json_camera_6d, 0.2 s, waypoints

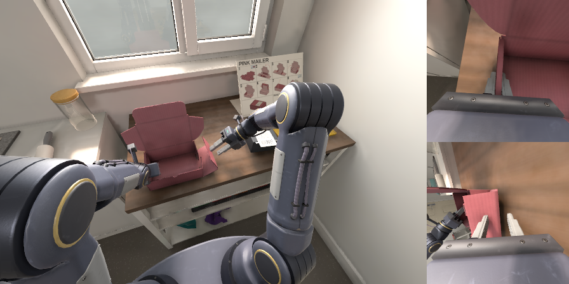R 12 36 709, -74 54 40, 63 35 69, 42. L -266 120 667, -18 13 97, 95 -21 21, 9. Base. Head -18 47. Camera 1356, 0 -68 -73
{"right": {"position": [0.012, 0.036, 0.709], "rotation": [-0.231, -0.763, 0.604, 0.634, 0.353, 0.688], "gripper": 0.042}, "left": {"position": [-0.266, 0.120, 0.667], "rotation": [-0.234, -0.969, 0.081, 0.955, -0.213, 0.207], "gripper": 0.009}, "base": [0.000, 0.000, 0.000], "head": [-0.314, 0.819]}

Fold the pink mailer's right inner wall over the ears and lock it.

{"right": {"position": [-0.006, 0.032, 0.698], "rotation": [-0.166, -0.810, 0.563, 0.668, 0.328, 0.668], "gripper": 0.048}, "left": {"position": [-0.265, 0.121, 0.670], "rotation": [-0.229, -0.971, 0.065, 0.956, -0.212, 0.203], "gripper": 0.007}, "base": [0.000, 0.000, 0.000], "head": [-0.311, 0.819]}
